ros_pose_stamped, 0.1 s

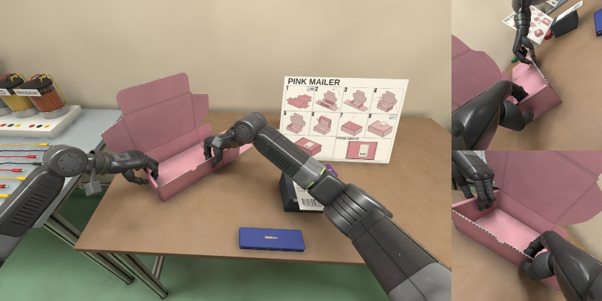R 542 50 51, -12 17 -98, 73 69 3, 0, tips 16 38 123, 21 49 124, 6 49 123, -10 43 55, -22 42 50. L 469 248 54, 13 -15 -98, -63 75 -20, 13, tips 16 -37 123, 23 -65 125, 6 -66 124, -10 -44 57, -22 -42 51. Base. Head 0 42. Camera 87 1 544, 72 0 -69, 0 -100 0
right_pose: {position: {x: 0.5422, y: 0.0499, z: 0.0506}, orientation: {x: -0.393, y: -0.914, z: -0.055, w: 0.088}}
right_gripper: {position: 0.0000}
right_thumb: {thumb_x: 0.0159, thumb_y: 0.0376, thumb_z: 0.1234}
right_index: {index_x: 0.0208, index_y: 0.0495, index_z: 0.1242}
right_middle: {middle_x: 0.0058, middle_y: 0.0485, middle_z: 0.1234}
right_ring: {ring_x: -0.0105, ring_y: 0.0430, ring_z: 0.0555}
right_little: {little_x: -0.0221, little_y: 0.0421, little_z: 0.0505}
left_pose: {position: {x: 0.4687, y: 0.2483, z: 0.0535}, orientation: {x: -0.338, y: 0.936, z: -0.092, w: 0.036}}
left_gripper: {position: 0.0133}
left_thumb: {thumb_x: 0.0159, thumb_y: -0.0374, thumb_z: 0.1227}
left_index: {index_x: 0.0233, index_y: -0.0654, index_z: 0.1246}
left_middle: {middle_x: 0.0058, middle_y: -0.0662, middle_z: 0.1239}
left_ring: {ring_x: -0.0103, ring_y: -0.0438, ring_z: 0.0575}
left_little: {little_x: -0.0219, little_y: -0.0421, little_z: 0.0511}
base: {forward: 0.0000, left: 0.0000, turn_left: 0.000}
head: {pan: -0.001, tilt: 0.734}

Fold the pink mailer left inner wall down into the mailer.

right_pose: {position: {x: 0.5410, y: 0.0480, z: 0.0353}, orientation: {x: -0.395, y: -0.913, z: -0.048, w: 0.090}}
right_thumb: {thumb_x: 0.0201, thumb_y: 0.0720, thumb_z: 0.1053}
right_index: {index_x: 0.0194, index_y: 0.0348, index_z: 0.1169}
right_middle: {middle_x: 0.0045, middle_y: 0.0338, middle_z: 0.1146}
right_ring: {ring_x: -0.0107, ring_y: 0.0432, ring_z: 0.0552}
right_little: {little_x: -0.0217, little_y: 0.0421, little_z: 0.0504}
left_pose: {position: {x: 0.4700, y: 0.2482, z: 0.0540}, orientation: {x: -0.338, y: 0.936, z: -0.092, w: 0.033}}
left_gripper: {position: 0.0163}
left_thumb: {thumb_x: 0.0159, thumb_y: -0.0304, thumb_z: 0.1237}
left_index: {index_x: 0.0233, index_y: -0.0644, index_z: 0.1247}
left_middle: {middle_x: 0.0058, middle_y: -0.0635, middle_z: 0.1239}
left_ring: {ring_x: -0.0103, ring_y: -0.0418, ring_z: 0.0605}
left_little: {little_x: -0.0219, little_y: -0.0421, little_z: 0.0540}
